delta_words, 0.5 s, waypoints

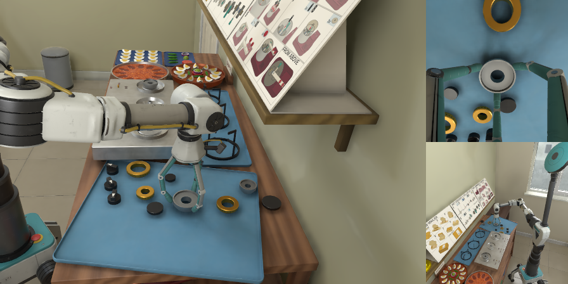R -24 640 726, 0 100 0, -43 0 -90, 68, tips 0 -39 199, 35 20 199, -35 20 199. Base. Camera 665, 4 53 85, 100 -8 0

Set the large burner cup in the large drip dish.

R left 1 up 41 close 15t500515497i479488495m521488495 B500500500
